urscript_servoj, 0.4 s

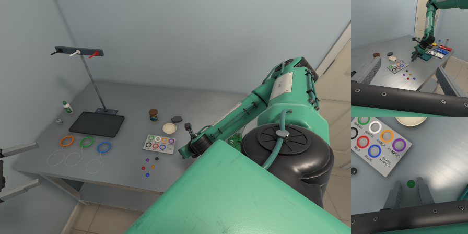R joints 68 79 -124 131 6 -55 -81, 375 -385 832, 50 -8 -86, -14 -99 1, 31. L joints 29 21 -16 100 -71 87 -64, 530 75 1113, -23 -96 -15, -96 25 -10, 110. Torso joints 722. Camera 111 -58 1513, 49 -49 -73, -71 -71 0
servoj([1.1797, 1.3791, -2.1581, 2.2948, 0.1036, -0.9603, -1.4110]) # right
rq_move(182) # right
servoj([0.5148, 0.3654, -0.2796, 1.7519, -1.2365, 1.5244, -1.1085]) # left
rq_move(0) # left
set_torso([0.722])

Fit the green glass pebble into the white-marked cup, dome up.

servoj([1.1782, 1.3741, -2.1564, 2.2893, 0.1043, -0.9588, -1.4093]) # right
